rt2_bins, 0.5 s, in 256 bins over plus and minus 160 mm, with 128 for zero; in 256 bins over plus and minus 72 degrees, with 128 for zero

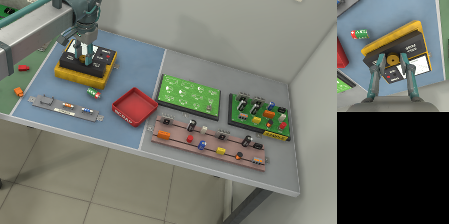R 891 -255 95, 0 0 -100, 41 91 0, 34. Camera 56 -510 895, 66 -7 -75, 16 -96 23

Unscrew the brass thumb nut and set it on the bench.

0 128 128 127 128 128 28 164
